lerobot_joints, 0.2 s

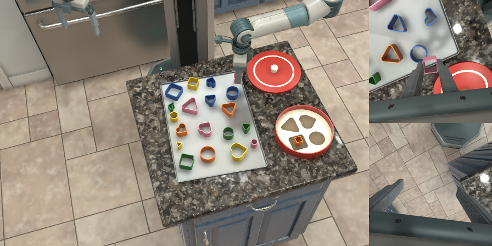R joints 103 50 -84 126 106 -98 77, 469 -230 235, 0 0 -100, 0 100 0, 128. L joints 78 79 -80 133 -93 90 -24, 409 399 90, -1 -1 -100, -98 -21 1, 32. Torso joints 769. Base. Camera 1483 633 1481, -49 -22 -84, -33 94 -6
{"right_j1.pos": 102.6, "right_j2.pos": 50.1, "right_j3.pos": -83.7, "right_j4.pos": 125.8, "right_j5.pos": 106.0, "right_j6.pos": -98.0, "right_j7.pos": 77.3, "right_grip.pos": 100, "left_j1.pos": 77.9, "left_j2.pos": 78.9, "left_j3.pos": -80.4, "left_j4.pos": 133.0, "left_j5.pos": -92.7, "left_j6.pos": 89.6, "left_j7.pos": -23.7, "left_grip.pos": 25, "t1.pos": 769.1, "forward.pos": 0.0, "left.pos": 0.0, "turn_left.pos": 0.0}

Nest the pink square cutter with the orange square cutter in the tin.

{"right_j1.pos": 102.6, "right_j2.pos": 50.1, "right_j3.pos": -83.7, "right_j4.pos": 125.8, "right_j5.pos": 106.0, "right_j6.pos": -98.0, "right_j7.pos": 77.3, "right_grip.pos": 100, "left_j1.pos": 77.6, "left_j2.pos": 80.8, "left_j3.pos": -79.3, "left_j4.pos": 122.1, "left_j5.pos": -92.4, "left_j6.pos": 89.7, "left_j7.pos": -31.9, "left_grip.pos": 21, "t1.pos": 769.1, "forward.pos": 0.0, "left.pos": 0.0, "turn_left.pos": 0.0}
